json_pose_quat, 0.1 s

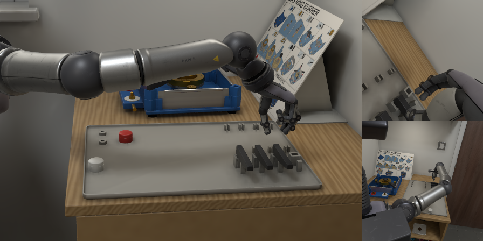R 477 -591 91, 0 0 -100, 93 -38 0, 25, tips 12 21 104, 20 58 106, 5 58 105, -8 34 55. Base. Camera -393 -1390 549, 57 74 -36, 79 -61 2
{"arm": {"position": [0.477, -0.591, 0.091], "rotation": [0.003, 0.830, 0.558, 0.000], "gripper": 0.025, "thumb": [0.012, 0.021, 0.104], "index": [0.020, 0.058, 0.106], "middle": [0.005, 0.058, 0.105], "ring": [-0.008, 0.034, 0.055]}, "base": [0.000, 0.000, 0.000]}

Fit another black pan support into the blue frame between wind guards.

{"arm": {"position": [0.471, -0.617, 0.086], "rotation": [0.002, 0.867, 0.499, 0.000], "thumb": [0.013, 0.021, 0.104], "ring": [-0.008, 0.034, 0.056]}}
